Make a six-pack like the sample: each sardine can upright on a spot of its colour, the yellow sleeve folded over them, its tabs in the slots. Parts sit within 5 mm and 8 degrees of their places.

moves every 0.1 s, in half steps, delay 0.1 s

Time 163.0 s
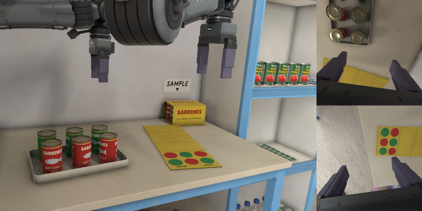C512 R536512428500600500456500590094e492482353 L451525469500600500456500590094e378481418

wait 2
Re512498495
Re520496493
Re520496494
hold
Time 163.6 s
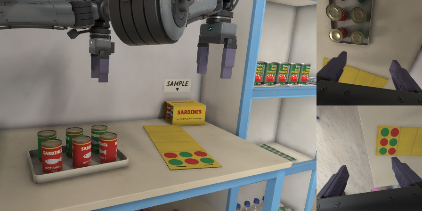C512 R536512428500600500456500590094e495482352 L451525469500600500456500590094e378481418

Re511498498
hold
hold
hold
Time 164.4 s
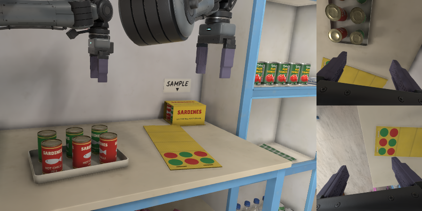C512 R535512430500600500455500589094e497482354 L449525470500600500455500589094e378482418

B515523559
B516526565
B517526565
B516524561
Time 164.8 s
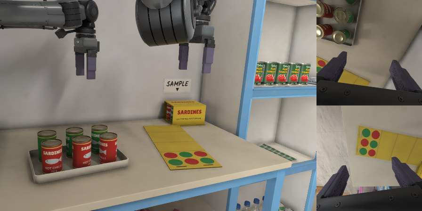C512 R525512458500600500440500580094e501482376 L433525483500600500440500580094e372482419

B514520553
B510515540
B506509524
hold
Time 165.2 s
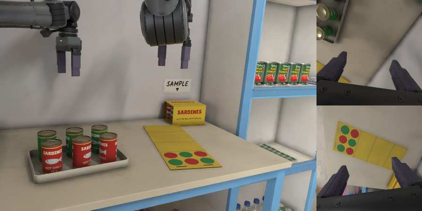C512 R510512484500600500428500569094e501482398 L416525493500600500428500569094e367482419

hold
R510528484500498500500 B500500500
R519558472500494500500
R524576460500492500500
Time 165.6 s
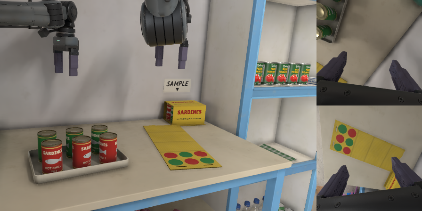C512 R510514484500600500426500568094e500482399 L415525493500600500427500568094e366482419

R529582457500492500500
R529586456500492500500
R529586456500492500500
R529586456500492500500
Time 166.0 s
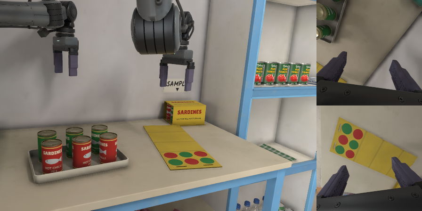C512 R516532475500600500422500563094e496487389 L415525493500600500427500568094e366482419

R529586457500492500500
R529586457500492498500
R529584456500492498500
R531584456500492500500
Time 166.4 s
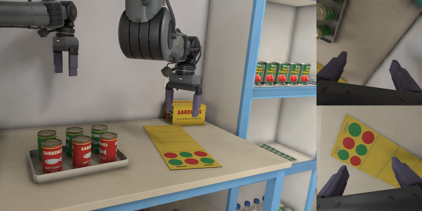C512 R522551466500600499418500558094e492489382 L415525493500600500427500568094e366482419

R529582457502492500500
R523574462502492500500
R520560470500494500500
R512532484
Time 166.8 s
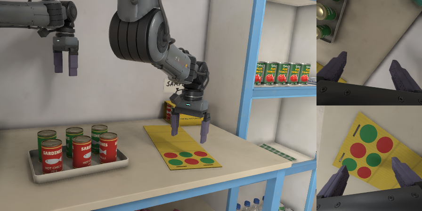C512 R528570456499600500415500552094e489490379 L414525493500600500427500568094e366482419

hold
hold
hold
R502524500
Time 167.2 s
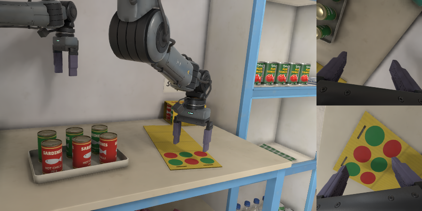C512 R529574454500600500414500551094e489490378 L415525493500600500427500568094e366482419

R500546502
R500546502500500498500
R500536500
R500524500
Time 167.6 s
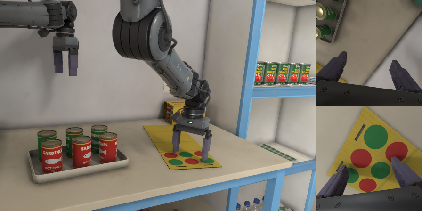C512 R530582454500600500414500551094e490490382 L415525493500600500427500568094e366482419

R500512500
R499504496500498500500
R498504489500496500500
R496504483500490500500
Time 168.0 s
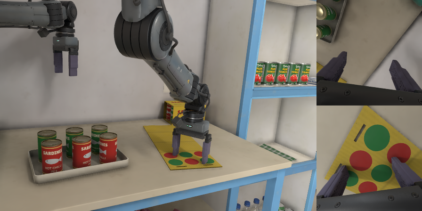C512 R530584454500600500414500550094e491489383 L415525493500600500427500568094e366482419

R494504480500486500500
R494504482500484500500
R491504486498482500500
R491504487498480500500
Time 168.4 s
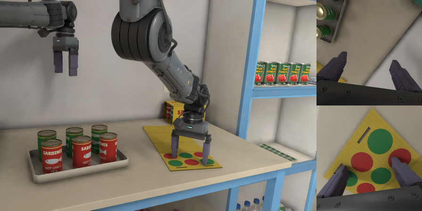C512 R529584451500600500409500541094e490490379 L415525493500600500427500568094e366482419

R488504491500482500500
R490504491500484500500
R491504494498488500500
R495504497498492500500
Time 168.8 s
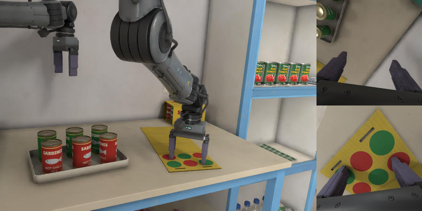C512 R527584450500600501404500529094e490491376 L415525493500600500427500568094e366482419

hold
hold
R495504488
R491504479
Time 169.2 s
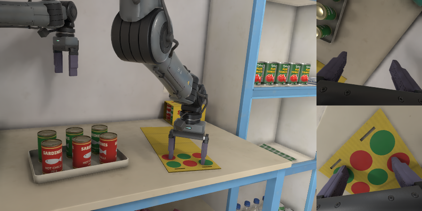C512 R527584450500600500404500527094e491491376 L415525493500600500427500568094e366482419

R488504472
R486504472
R488504474
R491504479
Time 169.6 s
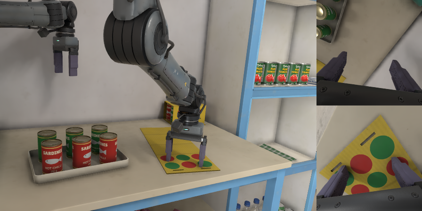C512 R524584445500600500404500527094e488491371 L415525493500600500427500568094e366482419

hold
R499504494
hold
hold
R499476496
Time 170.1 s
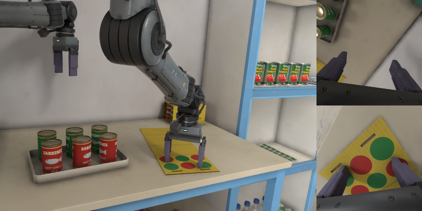C512 R523584443500600500404500527094e487492369 L415525493500600500427500568094e366482419

R495446495500502500478
R478424497500504500500
R457418498500506500500
R429430495500510500500
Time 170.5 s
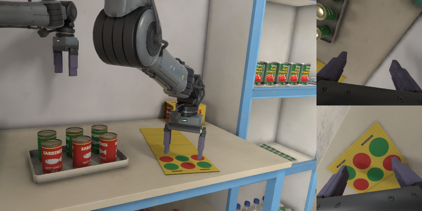C512 R521574442500600500404500529091e485492364 L415525493500600500427500568094e366482419

R412446491500514500500
R402456489500516500500
R399462490500516500500
R398470490500514502500
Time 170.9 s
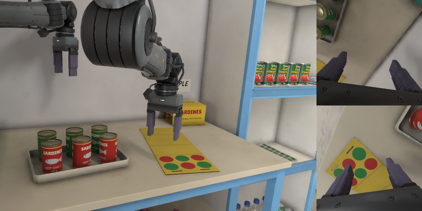C512 R503561441501600500407500538072e483491354 L414525493500600500427500568094e366482419

R396478489500514502500
R394486489498512500500
R398494490498510500500
R410498491500508502500
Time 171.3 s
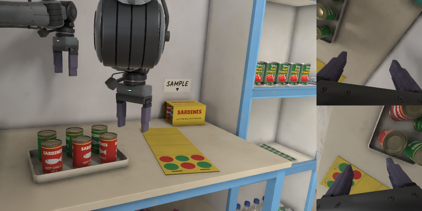C512 R480556438501600500412501548072e488491350 L414525493500600500427500568094e366482419

R426502493500506502500
R458502496
R486500499
hold
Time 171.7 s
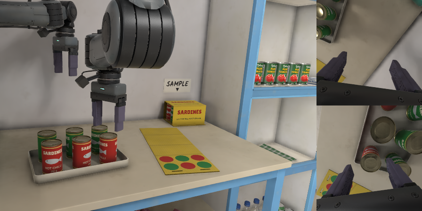C512 R464556437501600500414501552072e490491353 L414525493500600500427500568094e366482419

hold
R501526502
R501552502502500500500
R498554501
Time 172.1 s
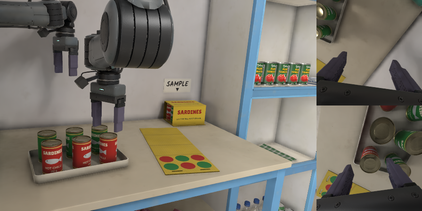C512 R464558437500600499414501552072e488491353 L415525493500600500427500568094e366482419

R500544500
R501524502
hold
hold
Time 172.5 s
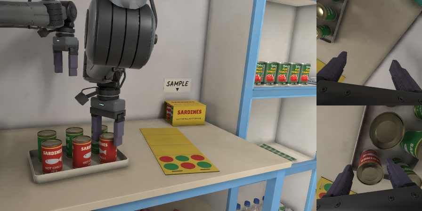C512 R464567437500600500414500552072e483491353 L415525493500600500427500568094e366482419

R500500500500500500472
hold
hold
hold
hold
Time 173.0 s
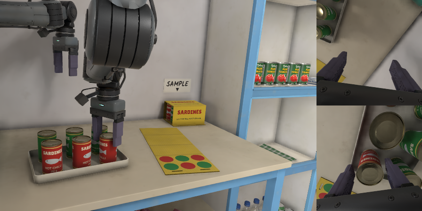C512 R464567437500600500414500552059e483491353 L415525493500600500427500568094e366482419

hold
hold
hold
R502466500500500500490
R506434501
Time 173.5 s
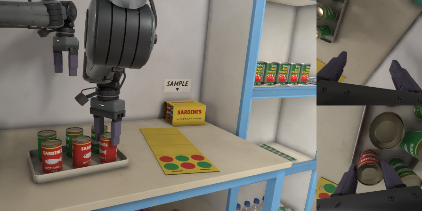C512 R464567437500600500414500552052e483491353 L414525493500600500427500568094e366482419

R529424507
R554436513
R578464519
R593492524
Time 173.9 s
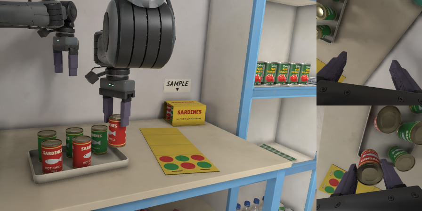C512 R473552439500600500414500552052e490491352 L415525493500600500427500568094e366482419

R599504524
R601506524
R601506524
R601504524
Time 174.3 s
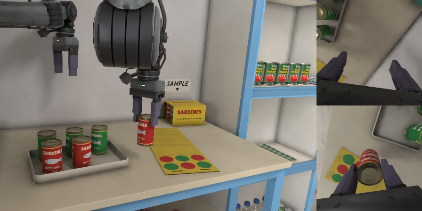C512 R495553444500600500414500552052e486491354 L415525493500600500427500568094e366482419

R601504524
R599506524
R599504524
R599504524
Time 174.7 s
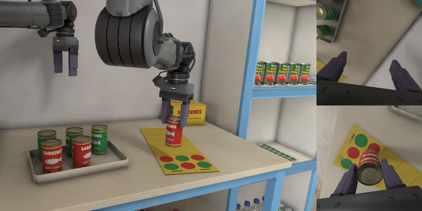C512 R517554449500600500414500552052e486492363 L414525493500600500427500568094e366482419

R588504521
R568502516
R537500509
hold
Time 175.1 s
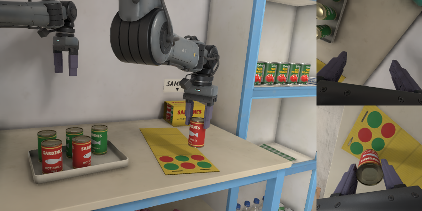C512 R534555453500600500414500552052e491491374 L415525493500600500427500568094e366482419

R500500500
hold
R502502500
R503518503
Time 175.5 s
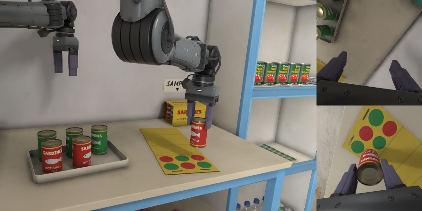C512 R535555453500600500414500552052e491491374 L415525493500600500427500568094e366482419

R502536507
R502542509
R504540509
R506532508
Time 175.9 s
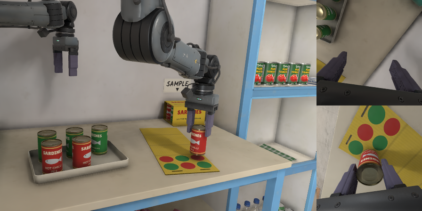C512 R535563454500600500414500552052e491490377 L414525493500600500427500568094e366482419

R506522508
R503510505
R500504502500500500520
hold
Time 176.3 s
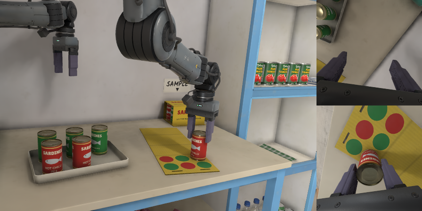C512 R536568456500600500414500552052e492490380 L414525493500600500427500568094e366482419

hold
hold
hold
hold
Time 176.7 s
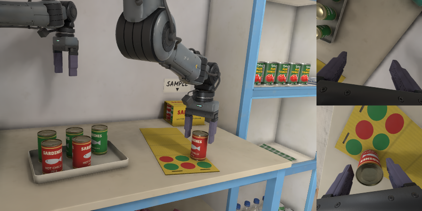C512 R536568456500600500414500552072e492490380 L415525493500600500427500568094e366482419

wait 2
R500468500
R494438499
R467440498
R435458497
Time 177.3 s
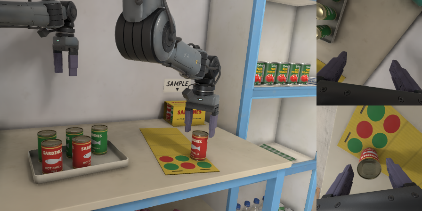C512 R536561456500600501414500552072e492490378 L415525493500600500427500568094e366482419

R412478499
R403494500
R400500497
R400502497
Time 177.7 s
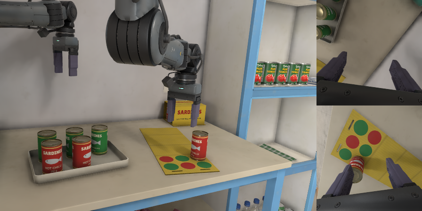C512 R518555456500600500414500552072e488491371 L415525493500600500427500568094e366482419

R400502499
R402500499
R400502499
R400502499
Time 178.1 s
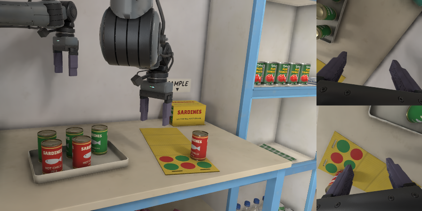C512 R496555455501600500414500552072e486492367 L415525493500600500427500568094e366482419

R402500499
R402500499
R402500499
R403500500
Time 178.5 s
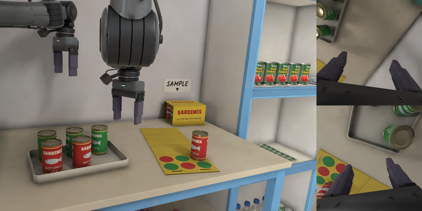C512 R474555455501600500414500552072e485492367 L415525493500600500427500568094e366482419

R416500500
R432500500
R461500499
R488500499
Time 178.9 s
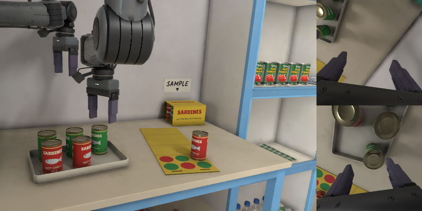C512 R455555455500600500414500552072e482491371 L414525493500600500427500568094e366482419

hold
hold
R500528500
R500552500
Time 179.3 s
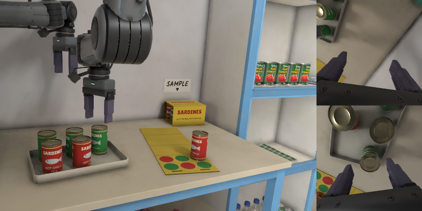C512 R454556455500600500414500552072e481491371 L415525493500600500427500568094e366482419

R498554500
R500544500e472496504
R500526500
hold
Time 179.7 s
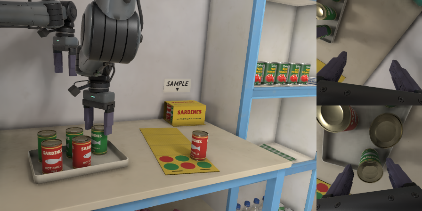C512 R454567455500600500414500552072e475491372 L415525493500600500427500568094e366482419

hold
R502498500500500500472
hold
hold
hold
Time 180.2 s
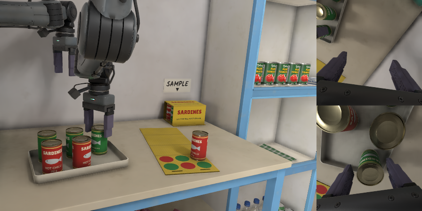C512 R454567455500600500414500552072e475490372 L415525493500600500427500568094e366482419

hold
hold
hold
hold
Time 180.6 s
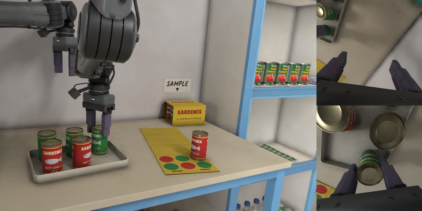C512 R454567455500600500414500552052e475490372 L415525493500600500427500568094e366482419

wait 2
R500466502
R506432501
R530424497
R558436489
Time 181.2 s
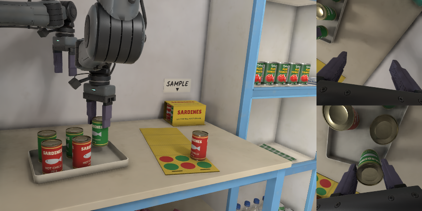C512 R455558455500600500414500552052e478491372 L414525493500600500427500568094e366482419

R584464485
R597492482
R601504481
R603506483
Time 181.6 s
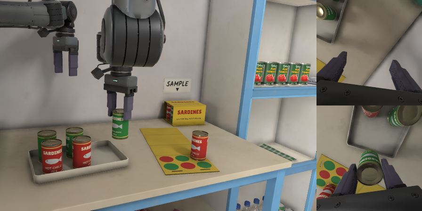C512 R474552451500600500414500552052e487492365 L415525493500600500427500568094e366482419

R603506483
R603506481
R603504481
R603504483
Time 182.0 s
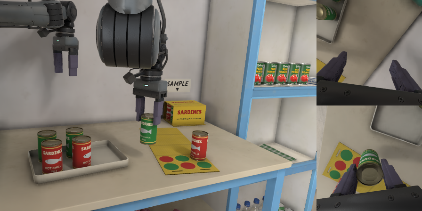C512 R497553447500600500414500551052e486492359 L415525493500600500427500568094e366482419

R603504483
R603504481
R605504482
R602504485
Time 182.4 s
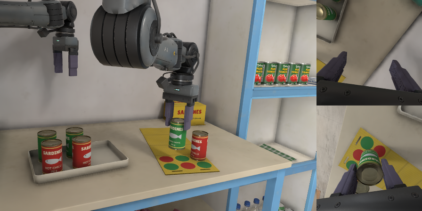C512 R519554443499600500414500551052e485492360 L415525493500600500427500568094e366482419

R590504486
R571502488
R541500491
hold
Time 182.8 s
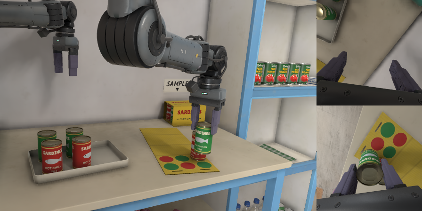C512 R538555440500600500414500552052e487492365 L415525493500600500427500568094e366482419

hold
hold
R503518505
R504538507
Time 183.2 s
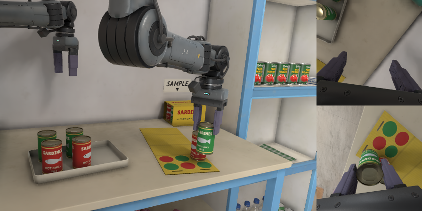C512 R538556440500600500414500552052e488492366 L415525493500600500427500568094e366482419

R504544509
R504540509
R504532507
R504522507
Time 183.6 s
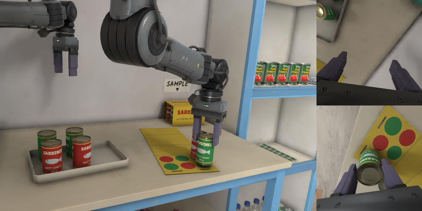C512 R539565442500600500414500551052e488491370 L415525493500600500427500568094e366482419

R503510505
R501504502500500500520
hold
hold
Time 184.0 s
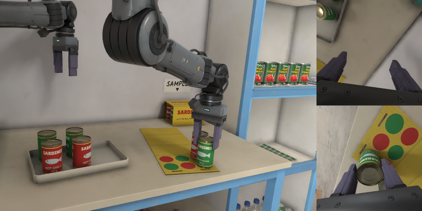C512 R540568443500600500414500551052e488491372 L414525493500600500427500568094e366481419

hold
hold
hold
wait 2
R498464500
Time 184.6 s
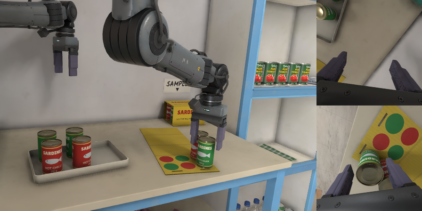C512 R540568443500600500414500552072e488491372 L415525493500600500427500568094e366482419

R492432500
R459438500
R421462502
R399484501
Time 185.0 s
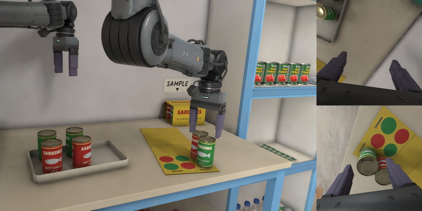C512 R536557443500600500414500552072e488492367 L415525493500600500427500568094e366482419

R393496501
R393500501
R391500501
R390500503
